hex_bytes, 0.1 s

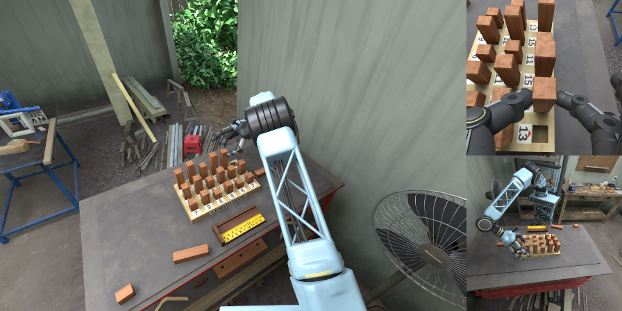R -32 658 805, -61 71 -35, -52 -2 86, 25, tips 0 -25 175, 30 95 176, 0 23 177, -30 96 176. Base. Camera 823, 0 65 76, 100 0 0

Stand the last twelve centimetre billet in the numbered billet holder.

7DF7F9822800800800EED800800800800800800800800800800800800800800800
